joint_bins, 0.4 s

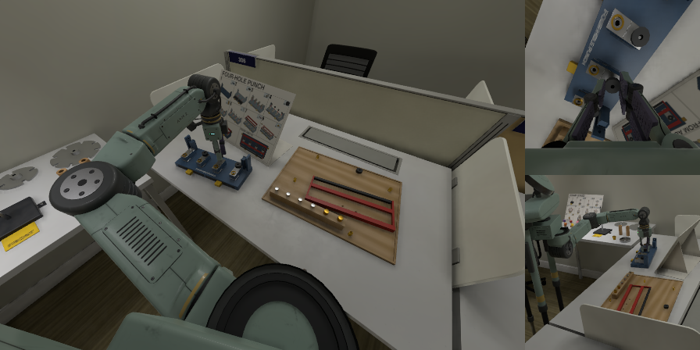R joints -75 98 83 87 -97 -97 60, 709 289 90, 0 1 -100, 96 28 0, 22. Torso joints 565. Base. Head 12 48. Camera 233 16 543, 65 14 -74, 21 -98 0

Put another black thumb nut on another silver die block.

127 126 129 130 130 130 127 27 128 128 128 128 128 128
